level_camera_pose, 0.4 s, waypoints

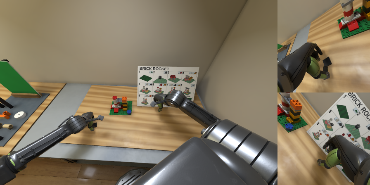R 120 553 403, -2 100 1, -29 -1 96, 28, tips 15 17 124, 15 76 125, 6 44 74, -10 41 66, -22 39 60. L -296 627 321, 1 100 0, 31 0 -95, 27, tips 16 -17 106, 16 -76 107, 7 -43 74, -10 -40 66, -21 -39 59. Base. Head -31 46. Camera 663, 0 72 69, 100 0 0
R530638351498600501471499596028t500500500i500500500m500500500r500500500l500500500 L426657330501600500531500405027t500500500i500500500m500500500r500500500l500500500 B500500500 E500500

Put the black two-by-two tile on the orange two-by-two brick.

Rm500500501l501500500 L425661330500600500531500405027t499500500 E501500
